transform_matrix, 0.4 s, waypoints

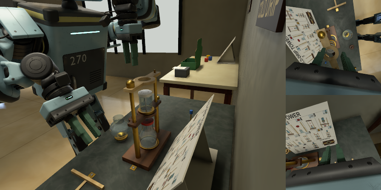R 472 -344 281, 64 0 -77, 0 -100 0, 18. L 429 -82 414, 0 -1 -100, -86 51 0, 51. Base. Camera 760 -548 519, -49 78 -39, 86 50 -7
right matrix: 0.765 -0.004 0.644 0.472 -0.005 -1.000 0.001 -0.344 0.644 -0.004 -0.765 0.281; gripper: 0.018
left matrix: -0.505 -0.863 -0.004 0.429 -0.863 0.505 -0.012 -0.082 0.012 -0.003 -1.000 0.414; gripper: 0.051
base: 0.000 0.000 0.000

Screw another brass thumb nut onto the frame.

right matrix: 0.765 -0.004 0.644 0.472 -0.005 -1.000 0.000 -0.345 0.644 -0.003 -0.765 0.281
left matrix: -0.088 -0.996 0.006 0.386 -0.996 0.088 -0.011 0.016 0.010 -0.007 -1.000 0.366
